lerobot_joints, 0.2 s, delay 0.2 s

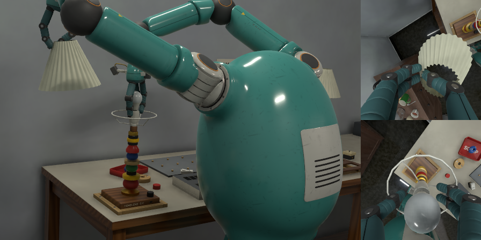R joints 139 15 -103 79 135 -69 135, 368 152 302, 0 0 -100, 54 -84 0, 59, tips 0 -38 146, 12 37 147, -12 37 147. L joints 133 96 -86 97 -74 115 -100, 391 424 502, 13 17 -98, -61 -76 -22, 0, tips 0 8 145, 12 -6 147, -12 -7 147. Torso joints 473. Base. Camera -885 1181 601, 70 -69 -19, -69 -72 7
{"right_j1.pos": 139.4, "right_j2.pos": 15.1, "right_j3.pos": -102.9, "right_j4.pos": 79.2, "right_j5.pos": 134.5, "right_j6.pos": -69.1, "right_j7.pos": 134.7, "right_grip.pos": 47, "right_thumb_x.pos": 0.0, "right_thumb_y.pos": -38.4, "right_thumb_z.pos": 145.6, "right_index_x.pos": 11.5, "right_index_y.pos": 37.5, "right_index_z.pos": 146.8, "right_middle_x.pos": -11.5, "right_middle_y.pos": 37.3, "right_middle_z.pos": 146.6, "left_j1.pos": 132.7, "left_j2.pos": 95.6, "left_j3.pos": -85.8, "left_j4.pos": 96.8, "left_j5.pos": -74.3, "left_j6.pos": 114.9, "left_j7.pos": -100.2, "left_grip.pos": 0, "left_thumb_x.pos": 0.0, "left_thumb_y.pos": 8.2, "left_thumb_z.pos": 145.0, "left_index_x.pos": 11.5, "left_index_y.pos": -6.1, "left_index_z.pos": 146.6, "left_middle_x.pos": -11.5, "left_middle_y.pos": -6.6, "left_middle_z.pos": 146.6, "t1.pos": 473.0, "forward.pos": 0.0, "left.pos": 0.0, "turn_left.pos": 0.0}

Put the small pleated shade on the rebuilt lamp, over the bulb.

{"right_j1.pos": 140.6, "right_j2.pos": 16.0, "right_j3.pos": -101.4, "right_j4.pos": 77.8, "right_j5.pos": 135.4, "right_j6.pos": -72.1, "right_j7.pos": 134.0, "right_grip.pos": 47, "right_thumb_x.pos": 0.0, "right_thumb_y.pos": -39.2, "right_thumb_z.pos": 145.4, "right_index_x.pos": 11.5, "right_index_y.pos": 38.3, "right_index_z.pos": 146.8, "right_middle_x.pos": -11.5, "right_middle_y.pos": 38.1, "right_middle_z.pos": 146.6, "left_j1.pos": 132.7, "left_j2.pos": 95.5, "left_j3.pos": -85.8, "left_j4.pos": 96.8, "left_j5.pos": -74.3, "left_j6.pos": 114.9, "left_j7.pos": -100.2, "left_grip.pos": 0, "left_thumb_x.pos": 0.0, "left_thumb_y.pos": 1.1, "left_thumb_z.pos": 142.1, "left_index_x.pos": 11.5, "left_index_y.pos": 0.7, "left_index_z.pos": 143.7, "left_middle_x.pos": -11.5, "left_middle_y.pos": -1.9, "left_middle_z.pos": 144.5, "t1.pos": 473.0, "forward.pos": -0.1, "left.pos": 0.0, "turn_left.pos": 0.0}
